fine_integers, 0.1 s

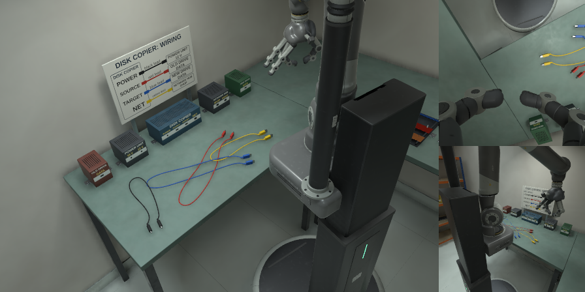R 399 -179 340, -2 -6 -100, 34 94 -6, 22, tips 0 -24 158, 30 125 156, 0 21 160, -30 125 156. Base. Camera -544 704 1082, 66 -35 -67, -53 -84 -9
39850,-17878,33991,-5451,-30801,942,2194,0,-2383,15762,3034,12509,15649,0,2142,16017,-3034,12508,15649,0,0,0

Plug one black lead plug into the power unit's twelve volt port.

40280,-12443,32986,-8457,-29916,1444,2182,0,-2340,15760,3034,12435,15672,0,2157,16009,-3034,12434,15672,0,0,5
